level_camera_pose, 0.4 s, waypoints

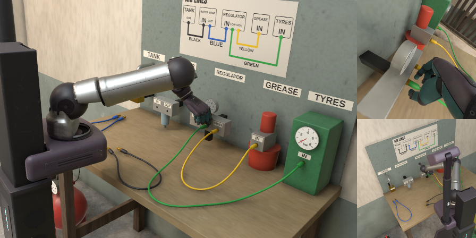R 136 557 1397, 18 96 23, 79 0 -61, 16, tips 15 25 124, 15 69 125, 6 43 74, -10 40 66, -22 40 59. Base. Camera 684, 2 36 93, 100 -6 0
R534639599518596523579500439016t500500500i500500500m500500500r500500500l500500500 B500500500

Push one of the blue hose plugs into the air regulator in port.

R519633606517595524580501440016l501499501
